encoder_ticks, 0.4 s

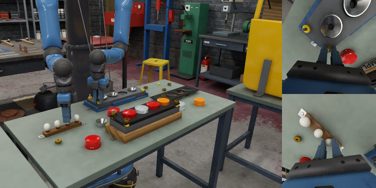R joints 7 4 96 0 -100 -73, 459 -263 50, 0 0 -100, -91 41 0, 21. L joints -47 5 96 0 -100 3, 342 -68 50, 0 0 -100, 70 72 0, 17. Torso joints 769. Base. Camera 1415 -510 525, -79 51 -35, 53 85 3
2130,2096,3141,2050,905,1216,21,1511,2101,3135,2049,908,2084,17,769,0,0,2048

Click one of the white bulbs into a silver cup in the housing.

2130,2096,3145,2049,901,1216,12,1511,2101,3133,2049,911,2084,32,769,0,0,2048
